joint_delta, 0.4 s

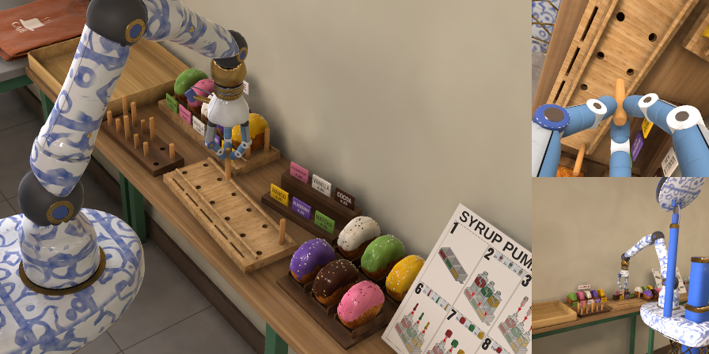R joints 8 21 20 108 -8 52 19, 482 66 152, 1 1 -100, 100 -6 1, 8, tips 0 -12 146, 10 5 146, -10 6 146. Torso joints 509. Base. Camera -320 -1092 1170, 49 62 -61, 80 -60 3

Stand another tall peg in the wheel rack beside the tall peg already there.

R599522463502501475366492t500505497i493495496m508495496 B500500500
